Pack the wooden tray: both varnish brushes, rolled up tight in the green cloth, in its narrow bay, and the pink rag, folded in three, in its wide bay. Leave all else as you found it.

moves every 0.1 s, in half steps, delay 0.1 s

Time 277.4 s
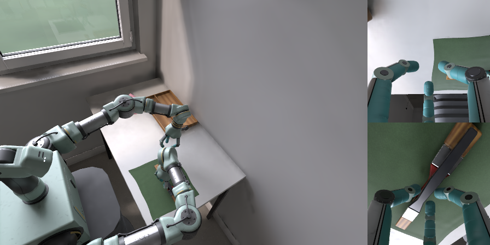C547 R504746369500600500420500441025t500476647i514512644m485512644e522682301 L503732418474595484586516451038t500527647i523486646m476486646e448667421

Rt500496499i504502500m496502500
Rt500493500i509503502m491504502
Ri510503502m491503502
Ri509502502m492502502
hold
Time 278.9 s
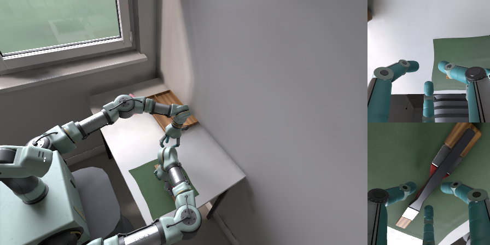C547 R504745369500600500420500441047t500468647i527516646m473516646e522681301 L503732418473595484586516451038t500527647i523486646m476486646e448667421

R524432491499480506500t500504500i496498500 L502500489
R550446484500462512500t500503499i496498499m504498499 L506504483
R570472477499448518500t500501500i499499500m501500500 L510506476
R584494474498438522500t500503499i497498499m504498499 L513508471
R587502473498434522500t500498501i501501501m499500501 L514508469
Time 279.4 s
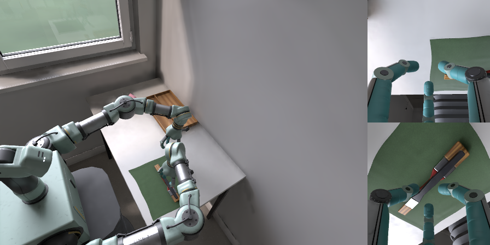C547 R511734367494600499432495427037t500474646i523513646m477513646e523673298 L504733416474595484586515451038t500527647i523486646m476486646e450668420

R588504474500434523500t500502500i497498499m503498499 L513506471
R587504473498434522500t500499501i501501501m498501501 L512506472
R586504475498434522500 L512506472
R579502478499436521500 L511506474
R565502481501446517500 L510504480
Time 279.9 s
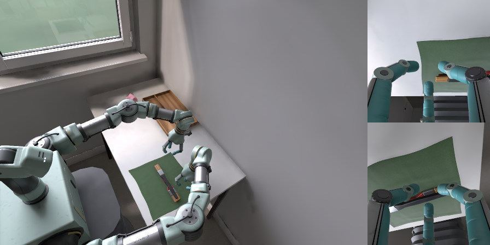C547 R530736361479597491476485404036t500474647i522513646m478513646e523670299 L508735410473595484586516451038t500527647i523486646m476486646e453669416

R549502485500460512500 L506504483
R525500490501476505500 L502502489
hold
hold
hold
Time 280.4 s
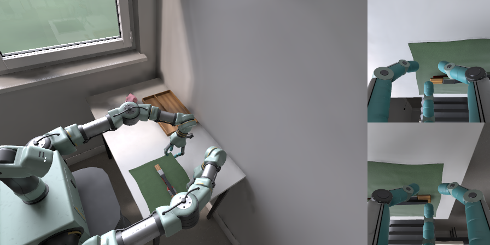C547 R540736359473595484505485401037t500473647i523513647m477513647e519671307 L510736407473595484586516451038t500527647i523486646m476486646e455671414

hold
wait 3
R494498499
hold
hold
hold
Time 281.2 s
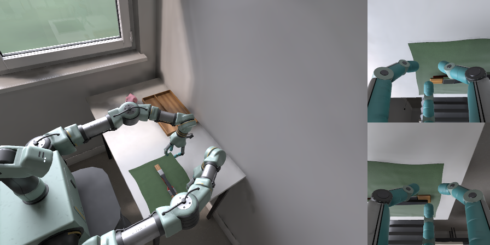C547 R540736359474595484505485401037t500473647i523513647m477513647e519671307 L510736407473595484586516451038t500527647i523486646m476486646e455671414

R498510499 L496510500
R499526502 L492526502
R500542504 L491542504
R500548504 L491548504
R498544503 L493546503
R497538501t500504500i496498500m504498500 L495538501t500495500i497502500m503502500
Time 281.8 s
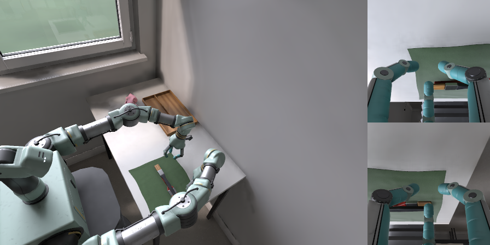C547 R540742360474595484505485401037t500473647i523513647m477513647e519675309 L509742408473595484586516451038t500527647i523486646m476486646e455674414

R497524501t500505500m505497500 L497522498i496503500m504502500
R495512501t500505500i496497500 L499510495t500494500m504502500
R495502504t500505500i496497500m505497500 L501502494t500495500i496503500m504502500
R495500504t500505500i496497500m505497500 L501502494t500495500i496502500m504502500
R495500504t500505500i496497500m505497500 L501502494t500495500i496502500m504502500
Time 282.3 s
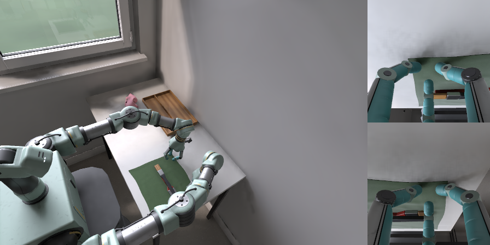C547 R540748361474595484505485401028t500479647i519511647m481511647e518678311 L509748408474595484586515451029t500521647i520489646m480488646e455678414

R493500503t500505500i496497500m505497500 L501502494t500495500i496502500m504502500
R493500503t500505500i496497500m505497500 L501502494t500495500i496503500m504503500
R493500503t500505500i496498500m505497500 L500502493t500495500i496503500m504503500
R495500504t500505500i496498500m505497499 L500500493t500495500i496503500m504503500
R493500503t500505500i496497500m505497499 L500500493t500495500i497503500m504502500
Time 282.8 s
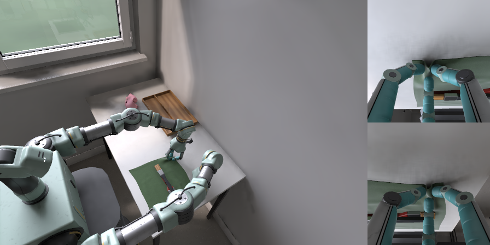C547 R540748362474595484505485401011t500487647i513508647m489507647e516679313 L511748407474595484586515451013t500512646i513492646m486492647e457678412

R493500503t500505500i495496500m505497500 L500500493t500495500i496503500m504502500
R493502503t500506499i495494499 L501500494t500495500i496503500m504502500
R493502503t500501499i499496499m504497500 L501500494t500495500m504503500
R493504503i500496498m505497500 L501502494t500495500i496504500m505503500
R492502502m506497499 L499502495t500494499i500502499
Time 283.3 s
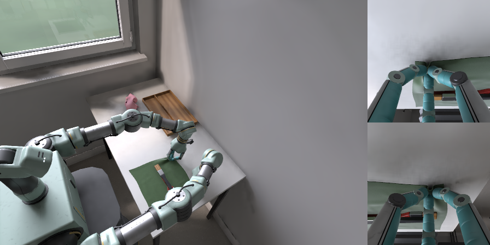C547 R540748364474595484505485401005t500490648i510511649m494503647e515679315 L512748406474595484586516451003t500506647i509493647m491495647e458679410

Rt500507497i492490495m506496495 Lt500498499m506503499
Rt500512495i486487492m511493491 Lm507504499
R495500497t500516493i481485488m515491488 L495500497501500498500
R493488493504500493500t500513494i486490491m513492490 L491490495504500493500t500494497i495506497m506504495
R487476490508500486500t500513493i485489490m515491489 L486478492509500485500t500489495i489509494m512508491
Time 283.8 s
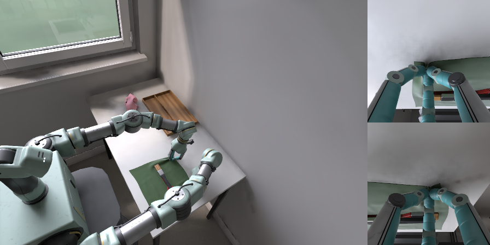C547 R539748364474595484505485401000t500492646i507506646m498502646e514680316 L512748406474595484586516451001t500505647i510492647m494496649e458679410

R481462486514500478500t500512494i487491492m513492491 L480464488514500478500t500484491i483512489m518511486
R472454481517500473500t500508496i491494495m508494494e543466407 L473452483517500473500t500488494i488509493m513509491e439470573
R461450476519500469500t500506497i493495496m507495495e538470399 L462450477519500469500t500491496i492507495m509506494
R452450471520500468500t500507496i492495495m508495494 L452450471520500468500
R444454466523500467500t500509496i490494494m510493493 L445454464521500466500
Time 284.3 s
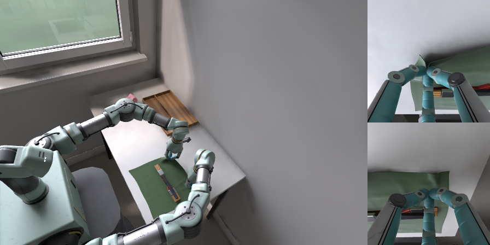C547 R536742362489599493503493400000t500492647i507505647m496503647e523673298 L509742404489599494588507452000t500505648i509492647m494496648e447673423

R439460463523500467500t500510495i488493493m512492492 L440460461519500465500
R435470460523500467500t500511494i486492492m513491491 L436470459519500465500
R433482459520500468500t500512493i485491490m515490489 L434482458520500468500m509507494
R435496460518500471500t500513492i484491489m516490488 L435496460518500471500
R440508464516500474500t500508496i490495494m510493494 L440508464516500474500
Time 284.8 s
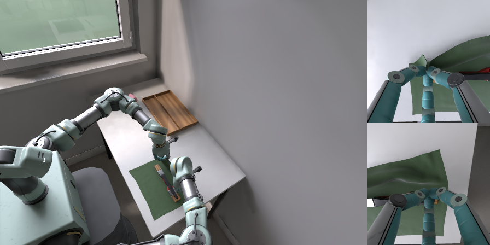C547 R524734355515598509503509400000t500493647i507504646m496503646e527667281 L497734396515598509587491452000t500504648i509492647m494495648e434668434

R449516469511500481500t500502499i497498498m504497498 L449516469511500481500
R457522474508500486500m504498498 L457522474507500488500
R462528477505500491500t500502498i497498498 L462526477504500493500
R467530477504500493500 L466530479503500495500
R468528480503500495500 L470528480504500493500
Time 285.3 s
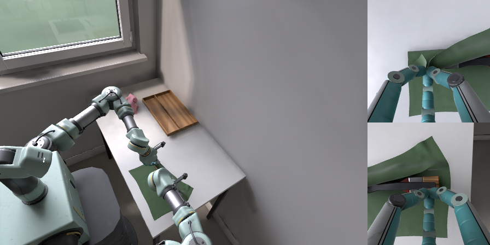C547 R515737349529594518505517402000t500492647i508504647m496504647e528669277 L488737390528594517586483451000t500504648i509492647m494495648e431669436

R471526482503500495500m504498497 L472526481
R480518488 L480518488504500498500
Ri497498498
R497500498
hold
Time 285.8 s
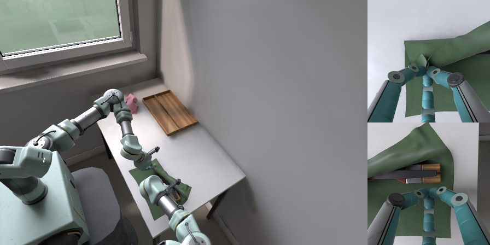C547 R509743346532593520506519402000t500491646i508504646m496504646e528672277 L482743387532593520585482451000t500504648i509492647m495495648e432672436

Rm503497498
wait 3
R500496500 L500496500
hold
Rm503498498
hold
L498498499501500498500
hold
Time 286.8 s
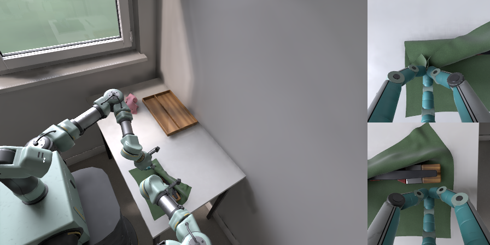C547 R509743346532593520506519402000t500491646i509504646m495504646e528672277 L482743387531593520585482451000t500504648i509492647m495495648e432672436

R498492499t500501499i498499499m502499499
R498478499t500493500i505503500m494503500
R503460502498498503500t500484501i513508501m484509501
R509442508495494509500t500482500i516510500m481511500
R523438516487486518500t500487500
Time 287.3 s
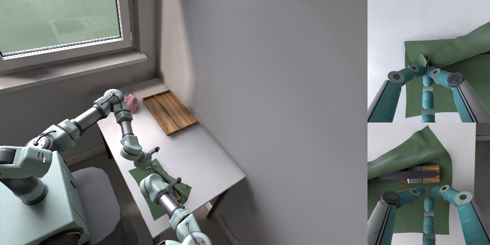C547 R510739346531593519506518402018t500481647i515508646m487508647e528670277 L482743387532593520585482451000t500504648i509492647m495495648e432672436

R537448527476478528500i507504500m492504500
R547466538468472537500i502502500
R550482545466468540500
R551496547463468541500
R549508546461466537500t500501500i499500500m500499500
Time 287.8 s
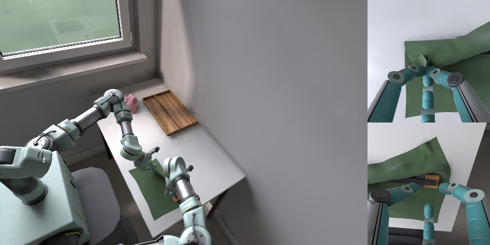C547 R518731352507600504521502402040t500472646i524514646m476514647e527663280 L482743387532593520585482450000t500504648i509492647m495495648e432672436

R545516546461466533500
R542518542465468530500
R538516537470472526500
R531514530475478522500
R523508523481482516500
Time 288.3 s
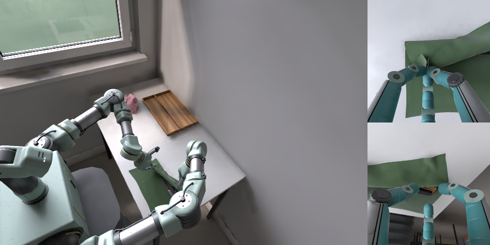C547 R527735361484596475544485412038t500473646i523514646m476513647e519663306 L482743387532593520585482451000t500504648i509492647m495495648e432672436

R513504513
R505500503496494502500
hold
hold
hold
